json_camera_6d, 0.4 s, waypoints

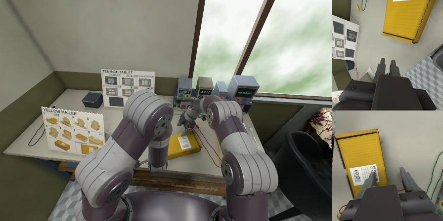R 97 119 847, -29 65 70, -27 -76 59, 68. L -66 209 720, -15 8 98, 21 98 -5, 16. Base. Camera 791, 0 -69 -72
{"right": {"position": [0.097, 0.119, 0.847], "rotation": [-0.918, 0.016, -0.396, -0.268, -0.760, 0.592], "gripper": 0.068}, "left": {"position": [-0.066, 0.209, 0.720], "rotation": [0.966, -0.199, 0.167, 0.209, 0.977, -0.047], "gripper": 0.016}, "base": [0.000, 0.000, 0.000]}

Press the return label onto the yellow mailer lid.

{"right": {"position": [0.095, 0.121, 0.850], "rotation": [-0.953, 0.095, -0.287, -0.264, -0.721, 0.640], "gripper": 0.068}, "left": {"position": [-0.065, 0.209, 0.721], "rotation": [0.965, -0.198, 0.174, 0.209, 0.977, -0.045], "gripper": 0.016}, "base": [0.000, 0.000, 0.000]}
